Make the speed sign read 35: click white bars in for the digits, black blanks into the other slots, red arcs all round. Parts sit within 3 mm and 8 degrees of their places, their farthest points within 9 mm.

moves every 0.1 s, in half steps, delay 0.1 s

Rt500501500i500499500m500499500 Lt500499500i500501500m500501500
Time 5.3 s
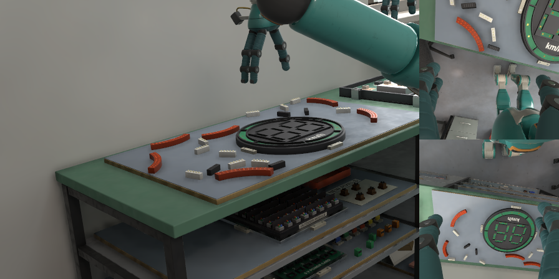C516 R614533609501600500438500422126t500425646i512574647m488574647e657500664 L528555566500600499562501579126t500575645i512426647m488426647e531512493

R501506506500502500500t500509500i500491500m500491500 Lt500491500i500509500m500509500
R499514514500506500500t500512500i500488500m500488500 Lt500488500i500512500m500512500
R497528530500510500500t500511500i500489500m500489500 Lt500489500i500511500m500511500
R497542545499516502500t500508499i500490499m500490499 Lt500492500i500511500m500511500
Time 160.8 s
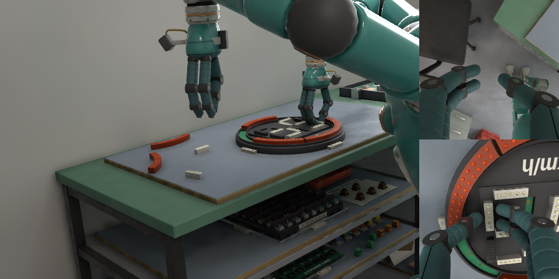C516 R567604639498600495422495437018t500482646i512517647m488517647e627534686 L495557501498600494534506594023t500521645i512480646m488480646e537519444

R503476502509500492500
R512480507514498488500
R517488510514498488500
R513498509510498490500
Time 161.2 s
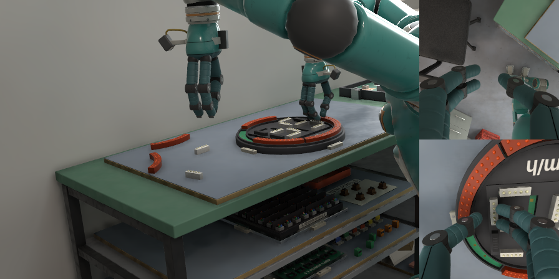C516 R569600640505600504423507437018t500482646i512517647m488517647e623534685 L495558501498600494534506594023t500521645i512480646m488480646e537519444

R508506506
R503512502502500497500
R500516500
R500520500i500501500
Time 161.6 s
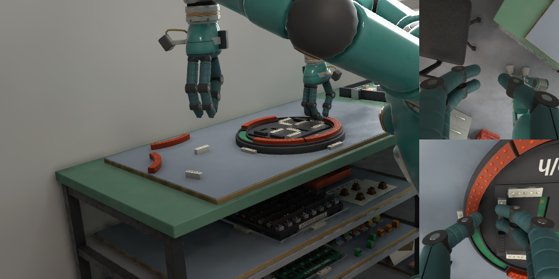C516 R570601641508599506423510436016t500482646i512515646m488515646e622534685 L495557501498600495534506594023t500521645i512480646m488480646e537519444

R502526501500500500500m500502501
R503534502i500505502m500504502
R505534504i500507503m500506503
Ri500509505m500509505
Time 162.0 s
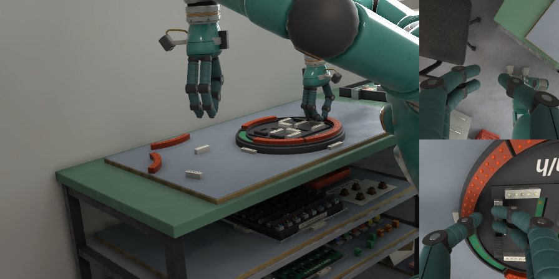C516 R569602640506600506423508436011t500482646i512510642m488511643e622535685 L496558500498600495534506594023t500521645i512480646m488480646e537519444

Ri500511506m500511506
Ri500513507m500513507
Ri500514507m500514507
R505518506t500498500i500517507m500516507
R506498505i500518507m500518507
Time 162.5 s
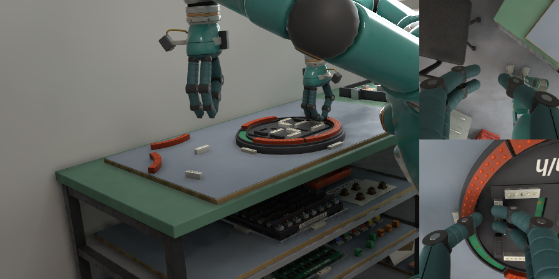C516 R570602640506600506423508436013t500482646i512512644m488512644e622535685 L496558500498600495534506594023t500521645i512480646m488480646e537520444

R505486516501506496500t500499500i500518506m500518506
R499480534500514500500i500516504m500515504
R496480559498524503500i500510502m500510501
R499488582496532505500i500495498m500496498
